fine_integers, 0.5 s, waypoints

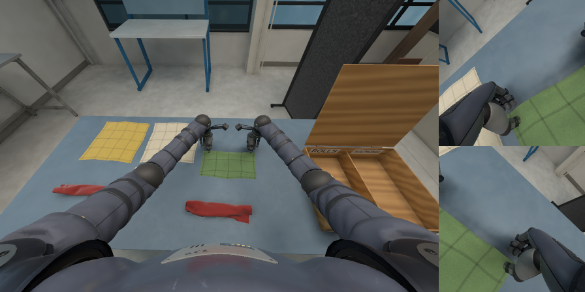R 589 -173 35, -42 1 -91, 91 -1 -42, 20, tips 15 29 124, 21 65 125, 4 65 125, -12 64 121, -28 65 110. L 592 57 35, -42 0 -91, -91 1 42, 21, tips 15 -29 124, 21 -65 125, 4 -65 125, -13 -66 122, -29 -67 110. Base. Head 0 54. Camera 124 0 715, 58 0 -81, 0 -100 0
58862,-17314,3464,-19930,-19713,4289,2039,1469,2942,12399,2106,6462,12521,386,6500,12506,-1247,6383,12126,-2785,6477,10968,59228,5714,3512,19714,-19938,-4368,2106,1498,-2877,12430,2103,-6484,12520,367,-6483,12511,-1256,-6607,12190,-2866,-6705,10958,0,0,0,-5,9478

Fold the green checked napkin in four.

57894,-17390,6567,-20938,-21187,2297,4065,1473,1874,12422,2115,7532,12534,380,7517,12521,-1242,7552,12133,-2734,7728,10911,58175,5813,6571,20818,-21339,-2317,4026,1484,-1809,12425,2101,-7501,12532,363,-7607,12534,-1258,-7546,12195,-2767,-7829,10919,15,0,-1,-16,9476
